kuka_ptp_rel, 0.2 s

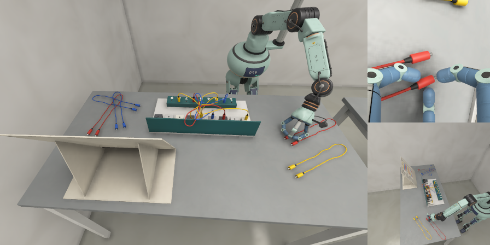R joints 0 53 63 -47 37 142, 723 -110 16, 40 -44 -80, -37 -88 30, 26, tips 0 -22 133, 18 11 132, -18 11 132. Torso joints 255. Base. Camera 1170 -647 688, -67 5 -74, 10 99 -2

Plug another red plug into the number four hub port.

PTP_REL {A1 -0.75, A2 2.44, A3 -4.39, A4 0.70, A5 5.26, A6 3.40}
GRIP(26.6)
